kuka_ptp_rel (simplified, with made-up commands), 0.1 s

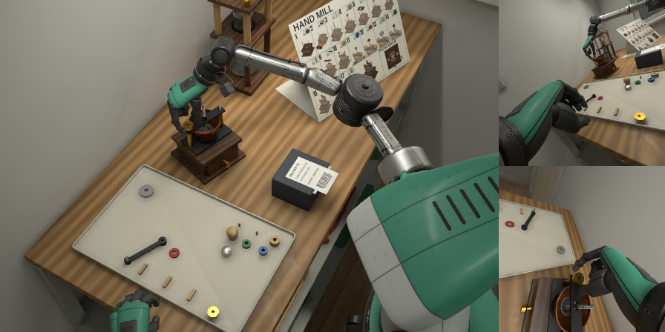R joints 116 58 -91 62 109 -70 -28, 647 -388 1018, 1 0 -100, 85 53 1, 8, tips -1 30 125, 31 62 125, 6 43 70, -9 40 63, -22 39 56. L joints 65 47 -43 94 114 -57 -36, 564 85 968, 1 -55 -83, -41 76 -51, 16, tips 15 -32 124, 21 -62 125, 4 -62 125, -13 -63 122, -28 -65 109. Torso joints 180. Base. Camera 256 473 2004, 16 -61 -78, -97 -25 -1

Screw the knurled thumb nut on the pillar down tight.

R: GRIP(0.0)
R: SET_thumb({thumb_x 4.2, thumb_y 4.9, thumb_z -0.2})
R: SET_index({index_x -2.6, index_y -5.7, index_z -1.3})
L: GRIP(15.7)
